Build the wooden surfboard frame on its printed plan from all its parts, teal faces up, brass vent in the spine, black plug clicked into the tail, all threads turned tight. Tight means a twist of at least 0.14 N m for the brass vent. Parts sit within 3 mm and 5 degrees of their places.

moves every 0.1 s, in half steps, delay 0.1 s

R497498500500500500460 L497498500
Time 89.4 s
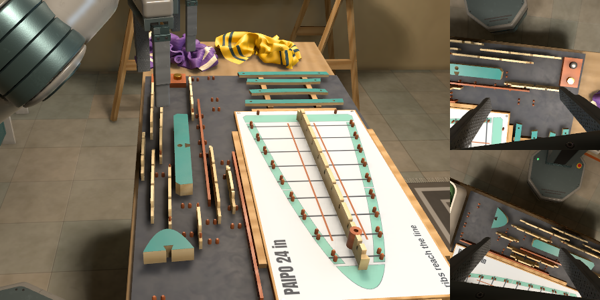C534 R474608456500600500466500594128e451556375 L480632570500600500465500594128e406578610

R497506500500508500460
R499520502500520500460
R502546504500540500460
R504570508500562500460e507504505
R508590510500578500500e507502507
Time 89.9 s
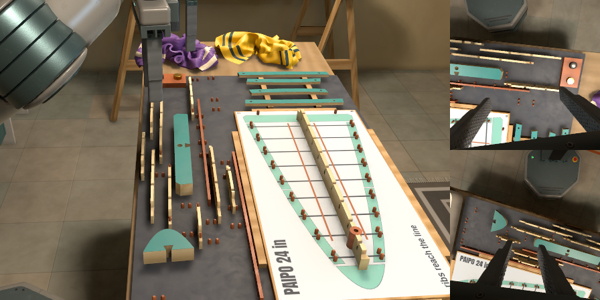C534 R475613456500600500479500598034e451556375 L480632570500600500465500594128e406578610

R508598510500588500500e509502511
R508602510500592500500e525518510
R508604510500594500500e534528511
R509604511501594498500e537532514
R509604511501594498500e541540514
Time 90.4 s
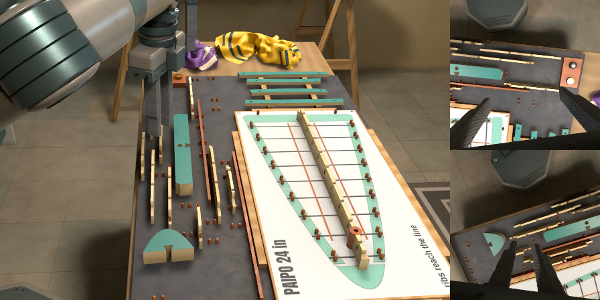C534 R477634458499600500542501591031e454558376 L480632570500600500465500594128e406578610

R508604513501594498500e543544515
R506604512500594500500e547554516
R508604510500592500500e546552518
R508602510500590500500e549560517
R506588509501580498500e540550516
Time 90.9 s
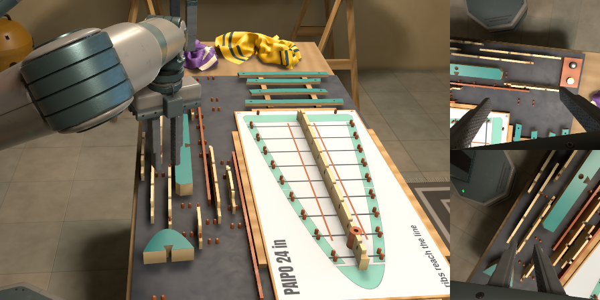C534 R479656461499600499590501544031e463567380 L480632570500600500465500594128e406578610

R504568508501564498500e532544513
R501542506501540498500e521532508
R500520503501520498500e514522505
hold
hold
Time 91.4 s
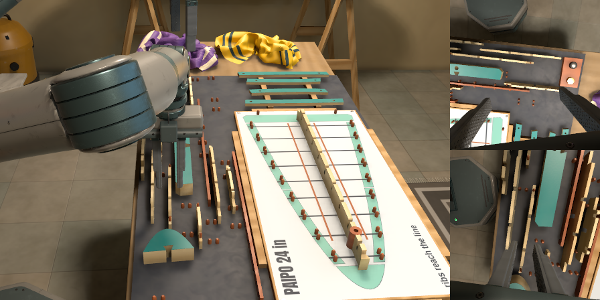C534 R480668462500600500600500510031e469575382 L480632570500600500465500594128e406578610

hold
R497498500500500500500
hold
R497502500500500500488
R497514500
R496528502
R496540502
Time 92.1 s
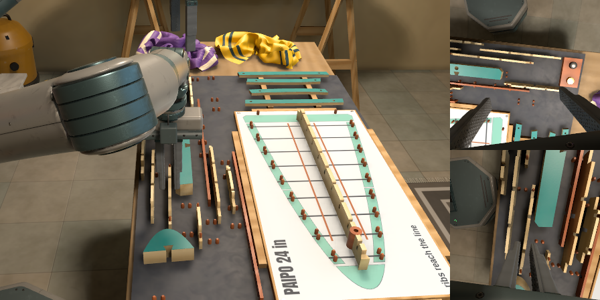C534 R480669462500600500600500509019e469576382 L480632570500600500465500594128e406578610

R496548502
R497548500e520536507
R497540500e520544502
R497524500e516538499
hold
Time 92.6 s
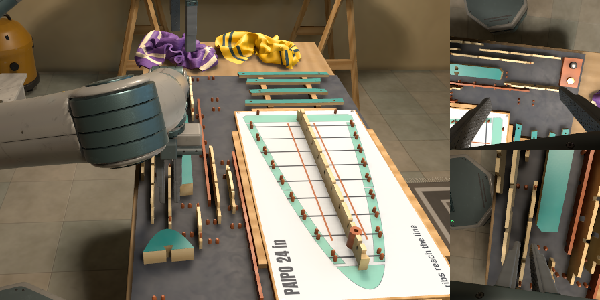C534 R480679462500600500600501509019e473582383 L480632570500600500465500594128e406578610

R498502499
R498498499498500499482
hold
hold
R497500500
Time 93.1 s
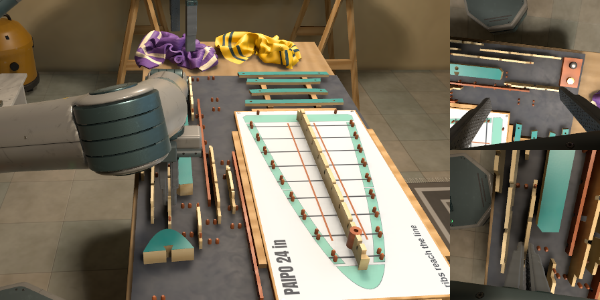C534 R480680462500600499600500509005e474584382 L480632570500600500465500594128e406578610

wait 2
R497484500
R498464499
R500430500500502500500
R507406500500506500500
R539406503500522500500e482460502
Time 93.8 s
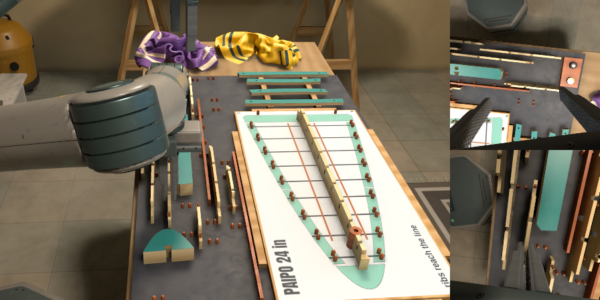C534 R480675462500600499600500509005e473582382 L480632570500600500465500594128e406578610

R577426508500542500500
R614456512500560500500
R632480514498572499500
R638494512500576497500e525504554
R640498513500576497500e527504563
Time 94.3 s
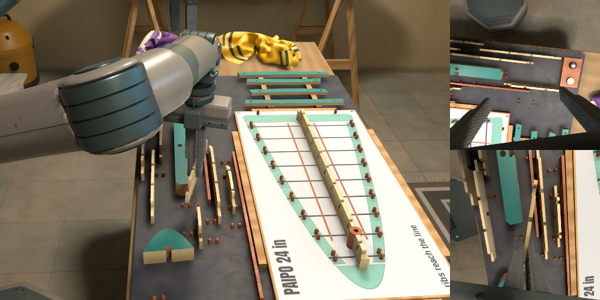C534 R497661464499600500598501479005e472577385 L480632570500600500465500594128e406578610

R640498513501576496500
R640500513500576497500
R642500514500578497500
R642500514500578497500
R642500514498578496500
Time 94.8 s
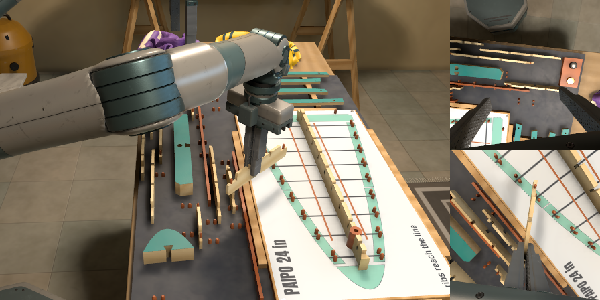C534 R526661467498600500572501430005e478580399 L480632570500600500465500594128e406578610

R639498515499574494500e538556612
R624500511498566496500
R606502509500558497500
R586504507500548497500
R564512506498538496500
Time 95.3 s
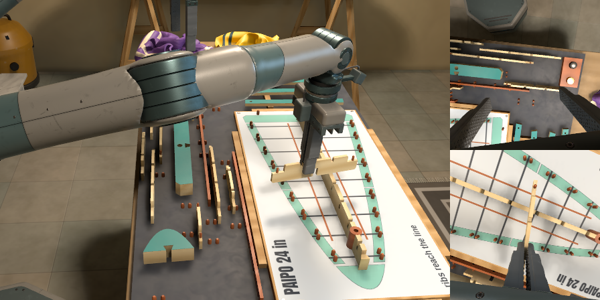C534 R554661469498600500528501404005e485590421 L480632570500600500465500594128e406578610

R544520504498526496500
R523518502
R508510499500506497500
hold
hold
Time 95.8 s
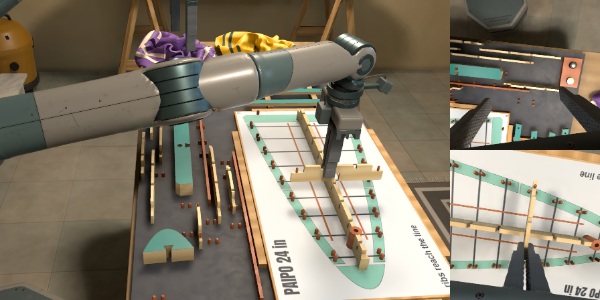C534 R564664470499600500510500401005e486598434 L480632570500600500465500594128e406578610

R496498499
hold
hold
hold
hold
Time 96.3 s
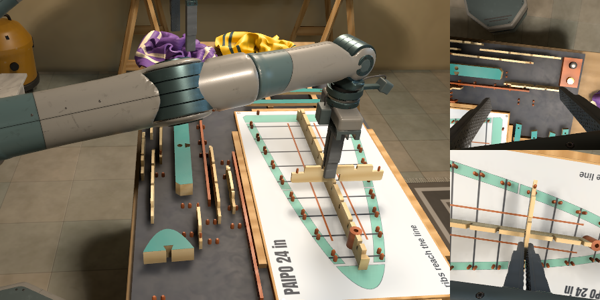C534 R564664470500600500510500400005e486598434 L480632570500600500465500594128e406578610

R494496498
R492496497
R492496497
R492496497
hold
hold
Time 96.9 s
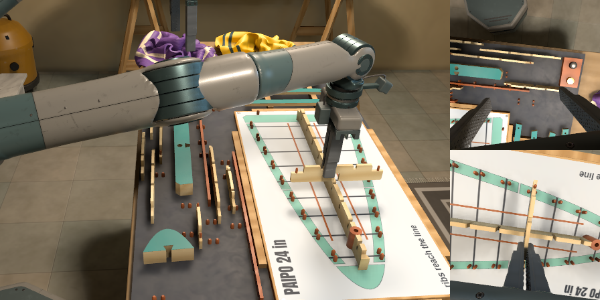C534 R564664470500600500510500400005e486597433 L480632570500600500465500594128e406578610

hold
R494510501
R494520501
R493532500
R494536498
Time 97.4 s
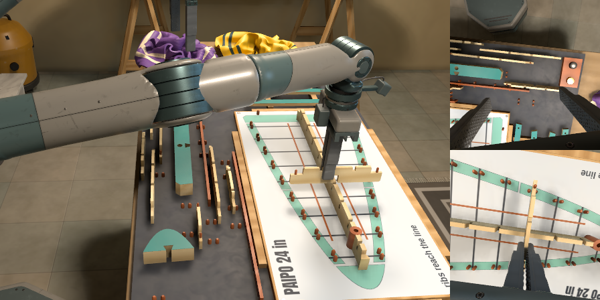C534 R563666471500600500510500400005e486598433 L480632570500600500465500594128e406578610

R497534498
R496530499
R496528499
R496528499
R494524498
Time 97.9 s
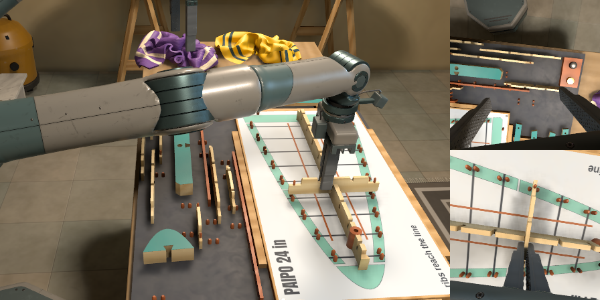C534 R564673471500600500510500400005e487601430 L480632570500600500465500594128e406578610

R494514498500500500510
R494506498500500500508
hold
hold
hold
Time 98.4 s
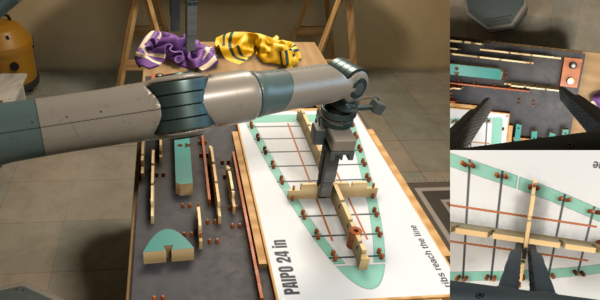C534 R563676470500600500510500400013e488602430 L480632570500600500465500594128e406578610

hold
hold
hold
R496480499
R493462500
R479436505500492500500
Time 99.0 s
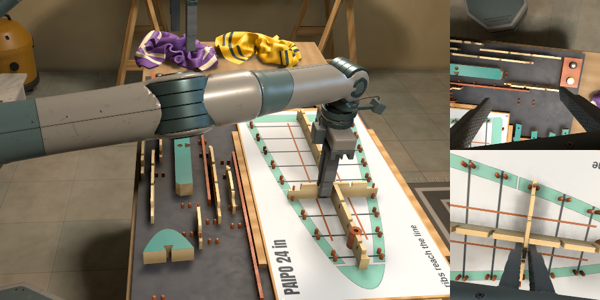C534 R563675470500600500510500400013e488602430 L480632570500600500465500594128e406578610

R459424510499484502500
R429438518500470500500
R405464524500460500500
R385486532500452500500
R370494536502446501500e483454441
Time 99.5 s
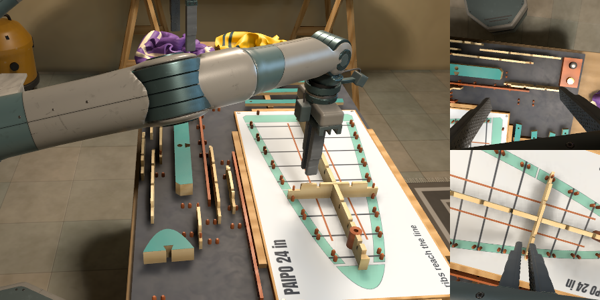C534 R552664474500600500527500404013e485591422 L480632570500600500465500594128e406578610

R359498540500440503517
R352498543500436503500
R350498543500436503500
R350498543500436503500
R351498542500436503500
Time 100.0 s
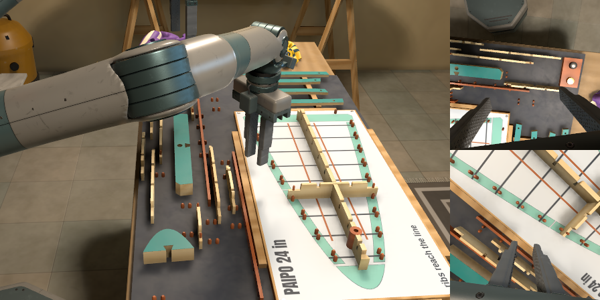C534 R523663482501600499565499424030e481582410 L480632570500600500465500594128e406578610

R350498543500436503500e491480499
R350498543500434503500e493480510
R350498543500434503500e495482521
R350498543500434503500e497484529
R350500543500436503500
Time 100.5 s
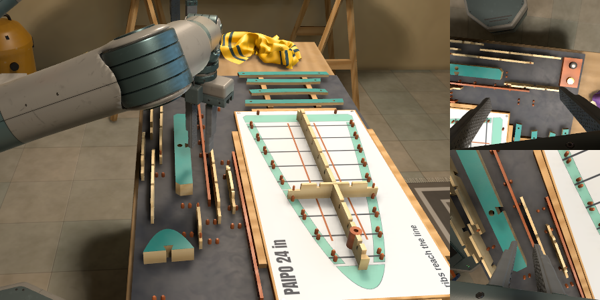C534 R492663491501600500593499462030e478576409 L480632570500600500465500594128e406578610

R354502541500438503500
R361506542500440503500
R381512534499448502500
R414520525500464503500
R448522515500478503500
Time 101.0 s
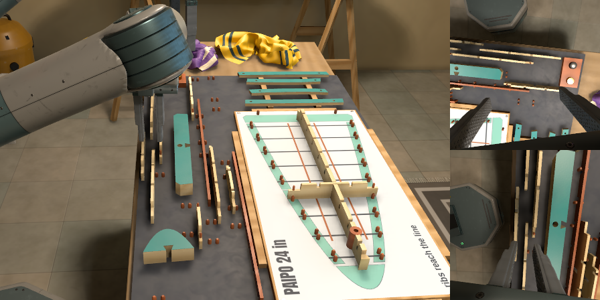C534 R465664499501600499600499504030e478573418 L480632570500600500465500594128e406578610

R475518504
R490508500
hold
hold
hold
hold
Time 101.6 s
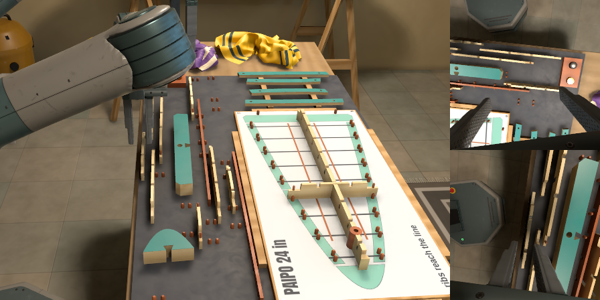C534 R460667501500600500599500510030e478575422 L480632570500600500465500594128e406578610

hold
R500500500
hold
R500500500
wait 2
R501502498501500498484
R501508498e500502503
R501512498
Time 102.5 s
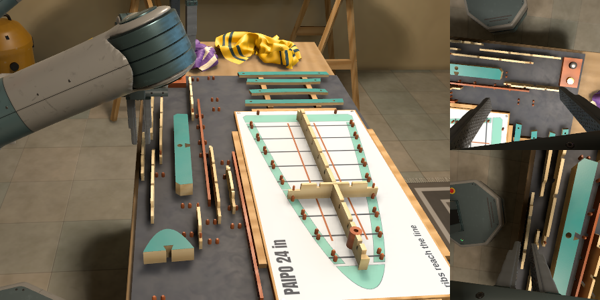C534 R461668501500600500599500510014e479575422 L480632570500600500465500594128e406578610

R500514497
R498516499
R498522499
R498532499
R498540499
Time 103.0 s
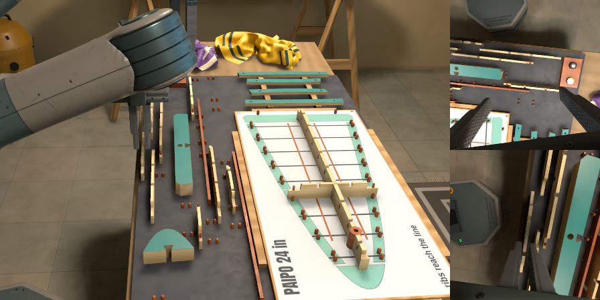C534 R461672501500600500599500510014e479576423 L480632570500600500465500594128e406578610

R498540499
R498536499
R498524499
hold
R498502499
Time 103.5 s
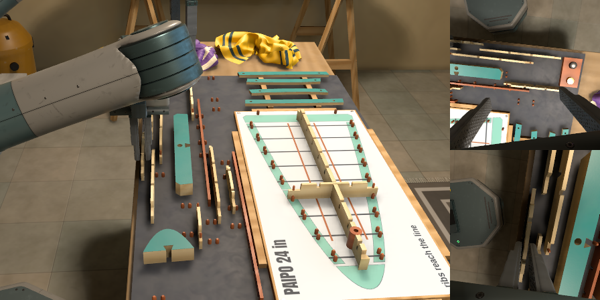C534 R461679501500600500599500510014e481581425 L480632570500600500465500594128e406578610

R498498499500500500486
hold
R498498499
hold
hold
hold
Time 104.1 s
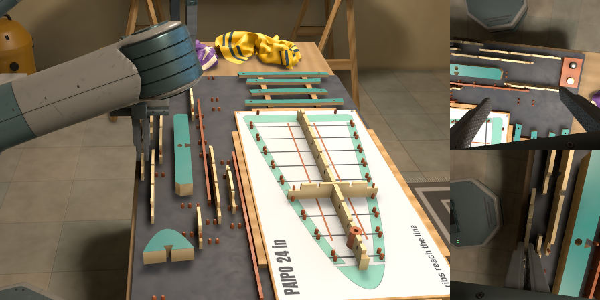C534 R461679501500600500599500510005e481581425 L480632570500600500465500594128e406578610

R498482499
R500464497
R501428498e483460483
R509406494500504500500
R538408480500516500500
R576428465500534500500
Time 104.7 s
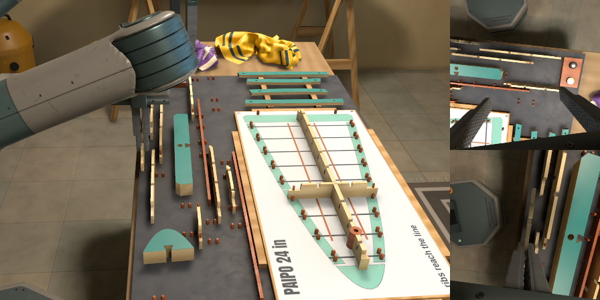C534 R462670501500600500600500510005e479575422 L480632570500600500465500594128e406578610

R611458451500548500500
R629480442500556500500
R634494438498558499500e500516444
R635498436500560497500e501516454
R637498437500560497500e501516464
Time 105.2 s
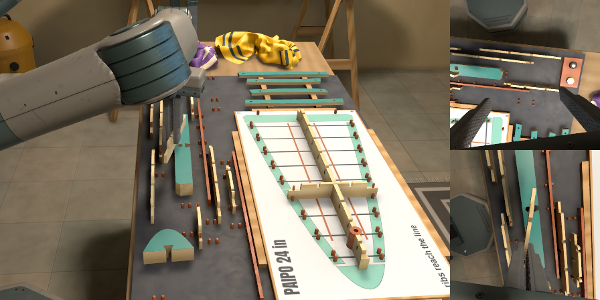C534 R483661492499600500598501478005e477575409 L480632570500600500465500594128e406578610

R637498437500560497500
R639500438500560497500
R639500438500560497500
R639500438498562499500
R636498439498562499500
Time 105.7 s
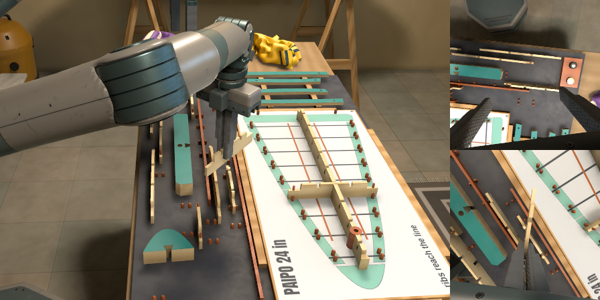C534 R512661479499600500579501439005e478579402 L480632570500600500465500594128e406578610

R636498439498560499500
R636498439498560496500
R637500440498560496500
R635500441498560496500
R624500445498554496500
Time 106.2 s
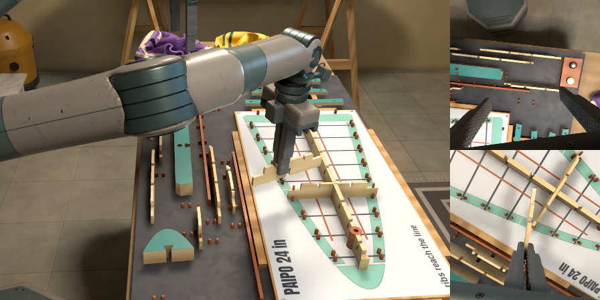C534 R541661466499600500545501411005e481585405 L480632570500600500465500594128e406578610

R611500451498548496500
R587506463498538496500
R562516475500528497500
R535518485500518497500
hold
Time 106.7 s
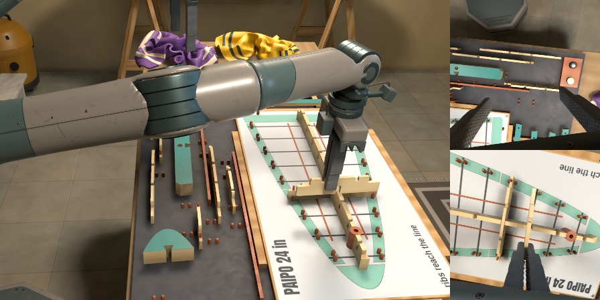C534 R563662456499600501514501401005e486595419 L480632570500600500465500594128e406578610

R503504500
R497500500498500499500
hold
hold
hold
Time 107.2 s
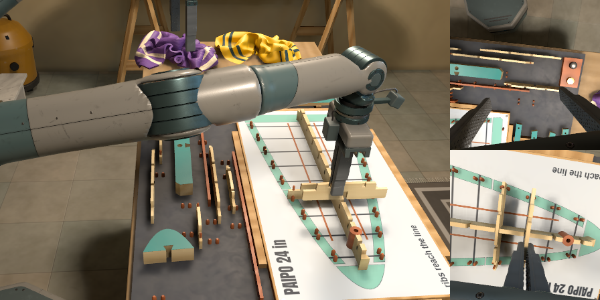C534 R565664455500600500510500400005e486597421 L480632570500600500465500594128e406578610

hold
R494496501
hold
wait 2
R496508499
R496520499
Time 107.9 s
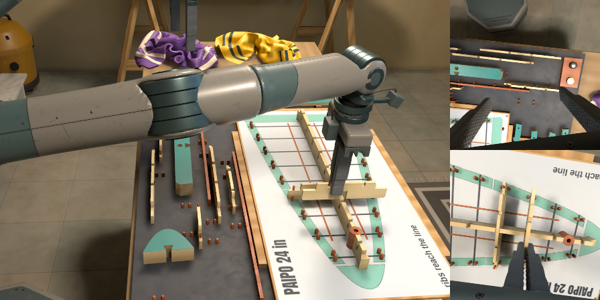C534 R565664456500600500510500400005e486597421 L480632570500600500465500594128e406578610

R496532499
R496538499
R496536499
R496532499
R496528499
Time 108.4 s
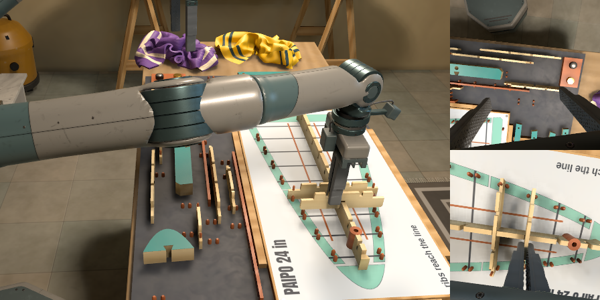C534 R565671456500600500510500400005e487599420 L480632570500600500465500594128e406578610

R496528499e501518508
R496522499e502516511
R496514499500500500510e500512510
R496504499502500501508e501510513
R496500499
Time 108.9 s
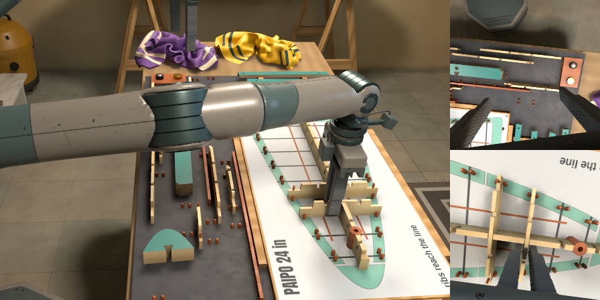C534 R565676456500600500510500400015e487601419 L480632570500600500465500594128e406578610

hold
hold
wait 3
R496480499
R494462501498498499500
R479436505498486499500
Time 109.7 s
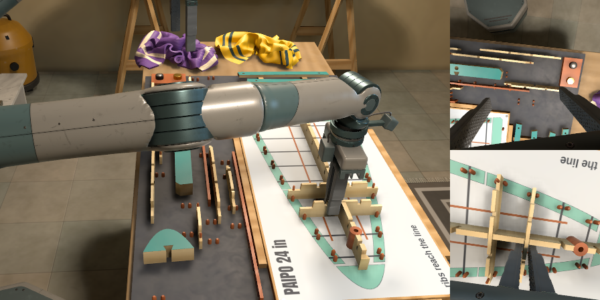C534 R565676456499600500510500400013e487601419 L480632570500600500465500594128e406578610

R460424511500468500500
R431438518500444500500
R410464524500424500500
R393486530500412500500
R389496532502408501517
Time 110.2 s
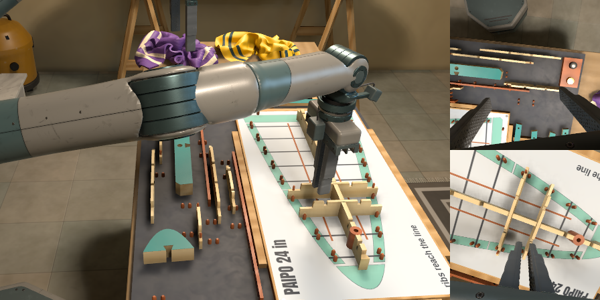C534 R556664458500600500536500407013e484591411 L480632570500600500465500594128e406578610

R389498532502406501500
R388498534500406503500e484484460
R388496531499406502500
R387498533500406503500
R389500532500406503500
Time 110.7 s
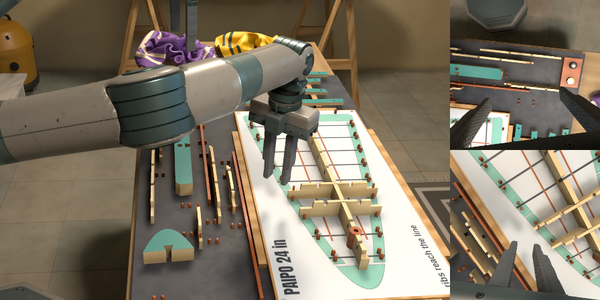C534 R534664465501600500586499450030e480585399 L480632570500600500465500594128e406578610

R396508530500412503500
R417518525500430503500
R441524517500452503500
R467520509500474503500
hold
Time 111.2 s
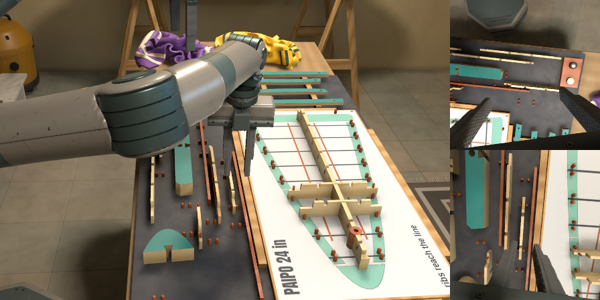C534 R515666471501600500600499505030e479586394 L480632570500600500465500594128e406578610

hold
hold
R497498500
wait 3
R499500502
hold
hold
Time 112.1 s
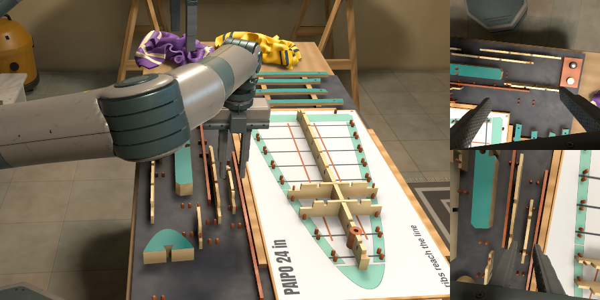C534 R513667471500600500600500510030e479587394 L480632570500600500465500594128e406578610

R498498499
hold
hold
R498510499500500497488e503500507
R498522499
R498538499
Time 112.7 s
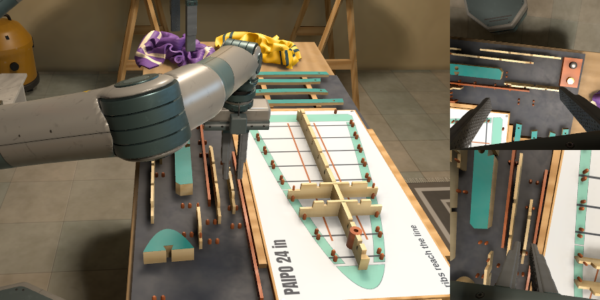C534 R513668471500600500600500509018e479587394 L480632570500600500465500594128e406578610

R498544499
R498544499
R498538499
R498524499
hold
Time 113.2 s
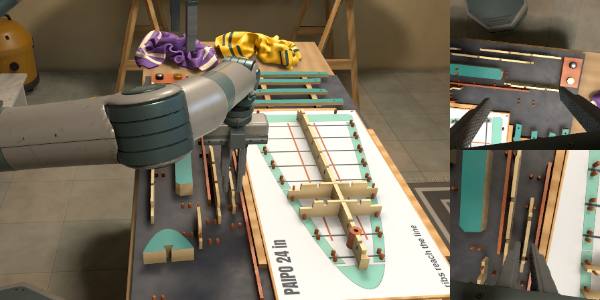C534 R513677471501600500600499510018e480590394 L480632570500600500465500594128e406578610

hold
R497498500500500500482
hold
hold
hold
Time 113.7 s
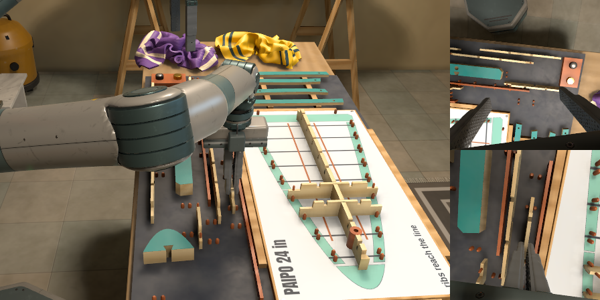C534 R513678471500600500600500509005e481591394 L480632570500600500465500594128e406578610

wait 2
R498480499
R500456500
R504418498500502500500e489466502
R510396492500510500500e483452503
R537404479500532500500
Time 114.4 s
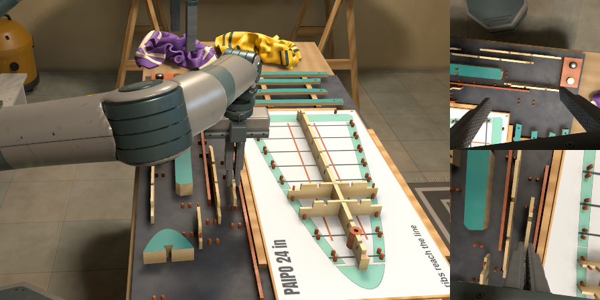C534 R514670471501600500600500509005e480589394 L480632570500600500465500594128e406578610

R562436463500554500500
R584468449500572500500
R593488443500580500500
R596496443498584499500
R596498443498584499500
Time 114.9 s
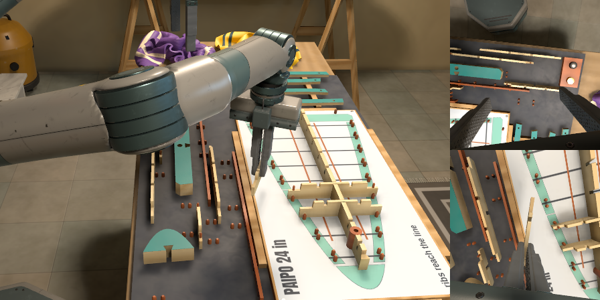C534 R529660463499600500594501466005e478584394 L480632570500600500465500594128e406578610

R595498445500584497500e512510528
R593498443500584497500
R595498445500582497500
R596498443498582499500
R595500445498582499500
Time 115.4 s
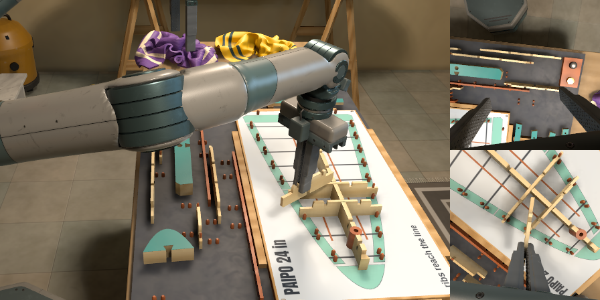C534 R549660451499600501558501418005e480587398 L480632570500600500465500594128e406578610

R591502447497580498500
R574510457498566496500
R555518467498548496500
R528516481500528497500
R510510492
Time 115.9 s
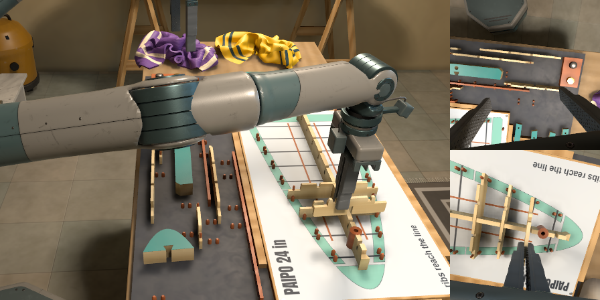C534 R566662441499600500513500401005e485594411 L480632570500600500465500594128e406578610

R500500497498504499500
R496498499
hold
hold
R497510500
